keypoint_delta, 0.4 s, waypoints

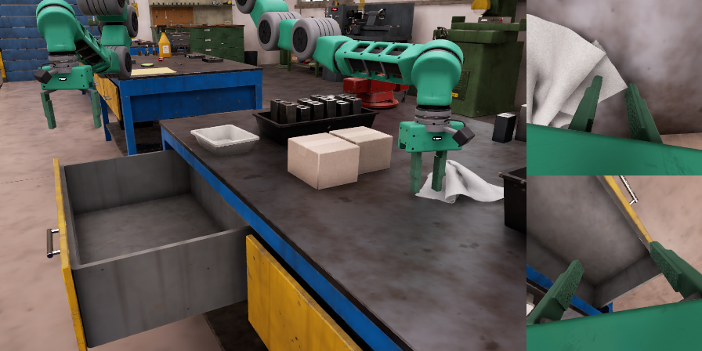R -479 252 1045, 0 100 0, -100 0 -2, 104. L 324 339 788, 1 100 -7, -99 0 -14, 35. Base. Camera 603, 0 36 93, 100 1 0

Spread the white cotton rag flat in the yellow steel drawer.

R500500500 L501511501499500498499501498 B500500500
